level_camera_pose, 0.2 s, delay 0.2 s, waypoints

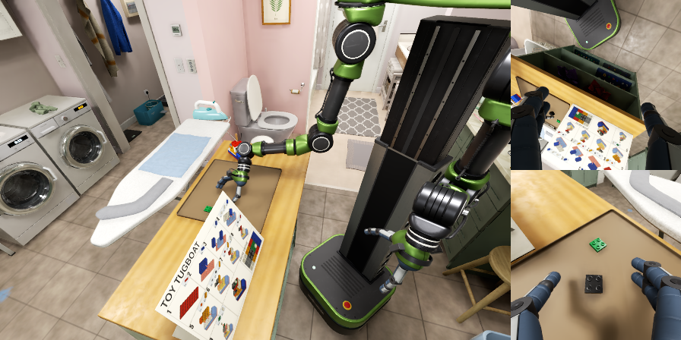R -194 810 780, -67 69 -28, -53 -17 83, 102, tips 0 -60 146, 12 58 147, -12 59 147. L 299 614 325, -25 92 31, -6 31 -95, 126, tips 0 75 145, 12 -74 147, -12 -74 147. Base. Camera 880, -4 65 76, 100 6 0
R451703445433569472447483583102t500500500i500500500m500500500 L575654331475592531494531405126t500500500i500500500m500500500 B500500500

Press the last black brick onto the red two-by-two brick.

R451707445480598492450497587067t500519495i500481494m500481495 L575654331476592530495530405126
